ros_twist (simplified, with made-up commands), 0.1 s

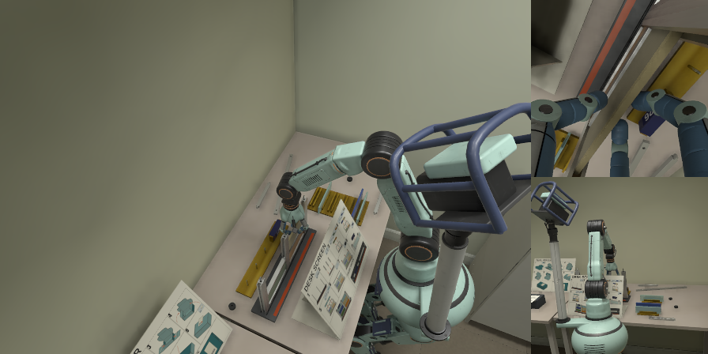R 398 -36 156, -5 0 -100, 98 -18 -5, 27, tips 0 -22 146, 18 11 146, -18 11 147. Base. Camera 213 721 1266, 24 -65 -72, -96 -27 -8

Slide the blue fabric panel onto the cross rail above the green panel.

twist: {linear: {x: -0.005, y: -0.007, z: 0.145}, angular: {x: 0.00, y: 0.00, z: -0.17}}
gripper: {position: 0.027}
thumb: {thumb_x: 0.000, thumb_y: 0.000, thumb_z: 0.000}
index: {index_x: 0.000, index_y: 0.000, index_z: 0.000}
middle: {middle_x: 0.000, middle_y: 0.000, middle_z: 0.000}
cmd_vel: {linear: {x: 0.000, y: 0.000}, angular: {z: 0.00}}
